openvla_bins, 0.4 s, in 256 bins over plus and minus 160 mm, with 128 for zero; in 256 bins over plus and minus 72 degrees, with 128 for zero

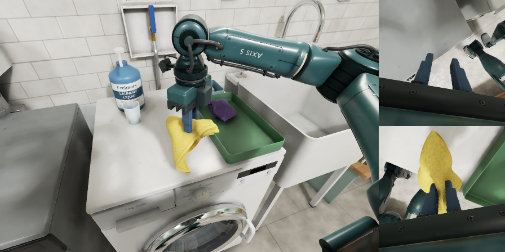R 3 -2 455, 0 78 63, 54 -53 66, 14. L -430 127 292, 8 67 74, 88 31 -37, 32. Base. Head -20 39. Camera 1277, 0 -78 -63

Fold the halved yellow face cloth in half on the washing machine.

109 140 144 128 128 128 17 128 128 128 128 128 128 75 128 128 128 128 128
